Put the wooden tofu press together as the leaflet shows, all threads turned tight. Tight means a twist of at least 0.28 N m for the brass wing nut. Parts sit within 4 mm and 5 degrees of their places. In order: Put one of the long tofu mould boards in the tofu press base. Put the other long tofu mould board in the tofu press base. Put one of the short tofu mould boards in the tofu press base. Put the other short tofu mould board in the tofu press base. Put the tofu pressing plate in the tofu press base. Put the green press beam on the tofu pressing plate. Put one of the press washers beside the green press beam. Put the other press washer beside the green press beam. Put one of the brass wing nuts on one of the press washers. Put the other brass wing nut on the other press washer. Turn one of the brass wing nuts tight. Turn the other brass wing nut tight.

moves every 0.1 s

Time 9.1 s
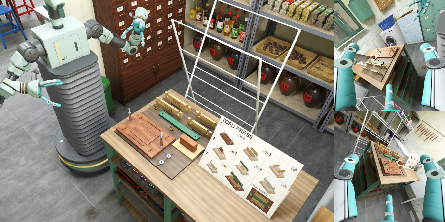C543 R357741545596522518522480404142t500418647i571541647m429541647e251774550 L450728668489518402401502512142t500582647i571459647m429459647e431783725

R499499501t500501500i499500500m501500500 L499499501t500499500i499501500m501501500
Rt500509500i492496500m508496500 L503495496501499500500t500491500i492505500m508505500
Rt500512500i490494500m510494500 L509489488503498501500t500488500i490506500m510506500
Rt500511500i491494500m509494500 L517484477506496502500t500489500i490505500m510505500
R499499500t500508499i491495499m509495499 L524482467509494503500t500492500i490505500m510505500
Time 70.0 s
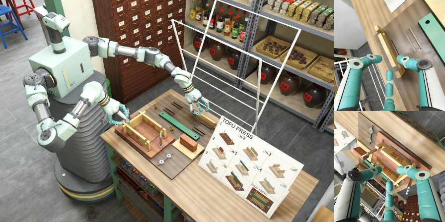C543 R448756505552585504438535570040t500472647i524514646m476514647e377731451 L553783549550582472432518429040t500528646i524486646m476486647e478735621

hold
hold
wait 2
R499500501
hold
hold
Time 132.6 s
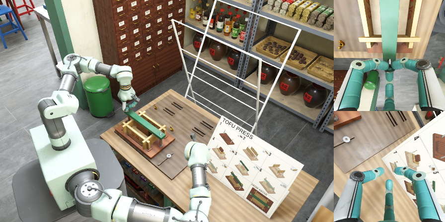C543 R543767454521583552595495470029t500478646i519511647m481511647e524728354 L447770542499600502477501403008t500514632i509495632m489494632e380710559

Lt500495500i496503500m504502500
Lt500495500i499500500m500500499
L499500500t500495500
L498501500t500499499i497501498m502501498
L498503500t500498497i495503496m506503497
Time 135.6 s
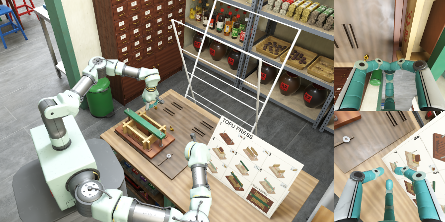C543 R543767454521583552595495470029t500478646i519511647m481511647e524728354 L479780553490599508477505403000t500509632i506498633m491496633e415711553

L545556514504500502500
L529552509504500502500
L515544505
L504528502
L500514500
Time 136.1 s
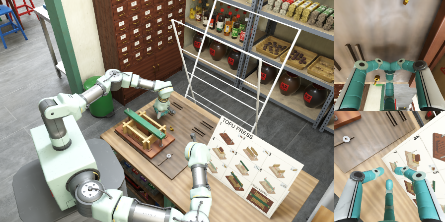C543 R543767454521583552595495470029t500478646i519511647m481511647e524728354 L492801557486598512477508403000t500509632i506498633m491496633e431724545

hold
hold
hold
L499502500
L499505500
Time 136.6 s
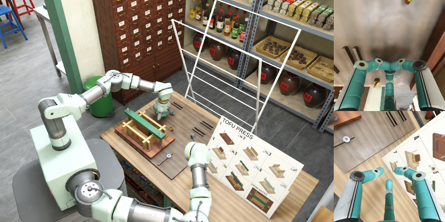C543 R543767454521583552595495470029t500478646i519511647m481511647e524728354 L492802557487598512477509403000t500509632i506498633m491496633e431725545

L498506500
L498505499t500498499i496501498m504502498
L498503499t500499499i499500499m502501499
Lt500501500i501500500m499500500
Lt500502500i502499500m498499500
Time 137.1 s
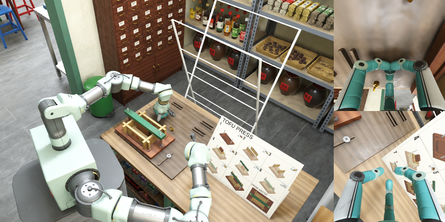C543 R543766454521583552595495470029t500478646i519511647m481511647e524728354 L492804557487598512477509403002t500510632i507498633m490495633e431726544

Lt500504500i503498500m497498500
Lt500504500i504498500m496498500
Lt500511500i514491500m490494500
Lt500515501i518489500m491494500
Lt500515501i517488500
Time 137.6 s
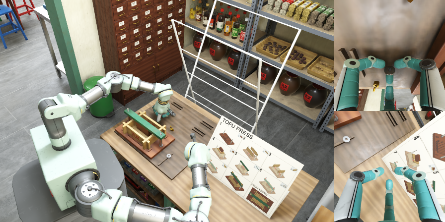C543 R543767454521583552595495470029t500478646i519511647m481511647e524728354 L492804557487598512477509403029t500522632i520489632m481489633e431726544

Lt500511501i512491500
Lt500507501
Lt500503501i500500501
Lt500500501i497502501
Lt500499501i496503501
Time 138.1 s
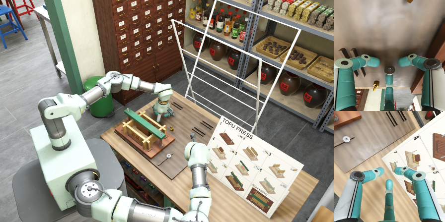C543 R543766454521583552595495470029t500478646i519511647m481511647e524728354 L492804557487598512477509403039t500529632i525485632m479488633e431726544

Lt500498501
Lt500496501i497503501
Lt500498499i499501499m502501498
Lt500496499i497502498m505503497
Li497502498
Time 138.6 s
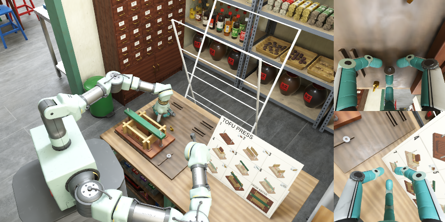C543 R543767454521583552595495470029t500478646i519511647m481511647e524728354 L492804557487598512477509403033t500525632i522487631m481489631e431726544

L499498500
L499498500499500499500t500498500i498501500
L499497500497500496500t500501501i501499502m495497502
L499498499493500493500
L499498499491500490500
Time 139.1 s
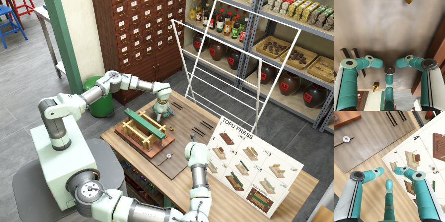C543 R543767454521583552595495470029t500478646i519511647m481511647e524728354 L492804557492599508477506403032t500524632i521488632m480488632e429726546

L500499498490500490500
L500499499493500492500
hold
hold
hold
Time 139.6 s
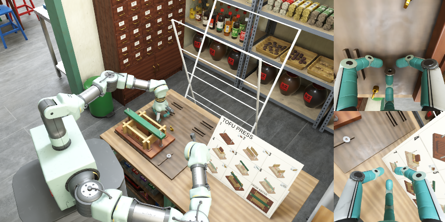C543 R543766454521583552595495470029t500478646i519511647m481511647e524728354 L492804556500600500477500403033t500524632i521488632m479488632e424728549

L500496498
L501493496
L503492495
L504493494
L504496494
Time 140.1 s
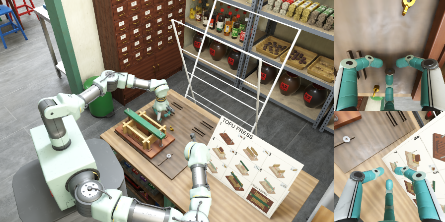C543 R543766454521583552595495470029t500478646i519511647m481511647e524728354 L494802555500600500477500403033t500524632i521488632m479488632e424727548

L503497495
L502498496
L501498497
L500497499
L498496500
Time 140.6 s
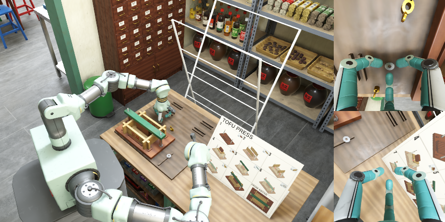C543 R543767454521583552595495470029t500478646i519511647m481511647e524728354 L495802554500600500477500403033t500524632i521488632m479488632e426727548

L496496502
L495497502
hold
hold
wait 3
L498502501
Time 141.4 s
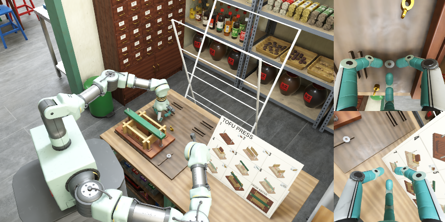C543 R543767454521583552595495470029t500478646i519511647m481511647e524728354 L494801555500600500477500403033t500524632i521488632m479488632e425727548

L497505501
L497508501
L497507500t500495500i497502500m503502500
L498505500t500494500i496503500m504502500
L499502500500501500500
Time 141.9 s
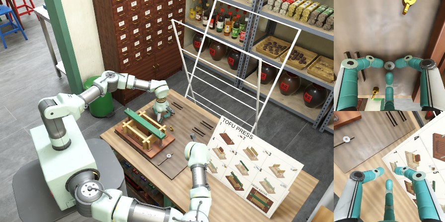C543 R543767454521583552595495470029t500478646i519511647m481511647e524728354 L493804555500600500477500403029t500522632i520488632m480488632e425728548

Lt500497500i496503500m504502500
L499499499t500497500i496502500m504502500
Li496502500m504502500
Lt500497500i496502500m504502500
Lt500496500i498501500m501501500
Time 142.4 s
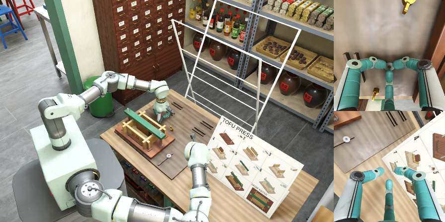C543 R543767454521583552595495470029t500478646i519511647m481511647e524728354 L494805555500600500476500403017t500517633i514492633m485491633e425729548

Lt500499499i497501498m502501498
Lt500498497i495503496m505503496
hold
L499496499t500498498m505503497
L499493499
